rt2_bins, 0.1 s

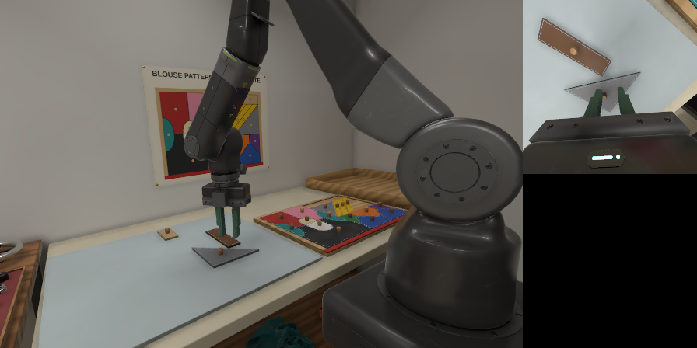R 496 114 866, 0 -1 -100, -77 -64 0, 28. Base. Camera -90 387 1128, 83 -53 -18, -55 -84 -4

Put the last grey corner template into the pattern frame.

0 127 134 125 128 129 131 191 128 128 128
